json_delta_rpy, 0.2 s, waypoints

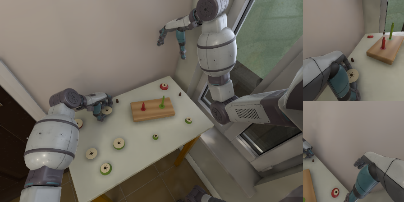R 593 -360 278, 0 0 -100, 100 0 0, 119, tips 21 -14 152, 30 130 154, 6 130 155. L 684 -8 3, -27 -13 -95, -46 89 0, 26, tips 24 -26 133, 25 -91 135, 9 -54 80. Camera 229 197 723, 38 -47 -79, -72 -69 6

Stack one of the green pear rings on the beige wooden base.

{"right": {"position": {"x": 0.0, "y": -0.1, "z": 0.0}}, "left": {"position": {"x": -2.2, "y": -3.4, "z": 11.0}, "grip": 0.09, "thumb": {"thumb_x": 0.3, "thumb_y": -4.4, "thumb_z": -1.2}, "index": {"index_x": 0.3, "index_y": 5.3, "index_z": -1.3}, "middle": {"middle_x": 0.0, "middle_y": -2.0, "middle_z": -2.0}}}
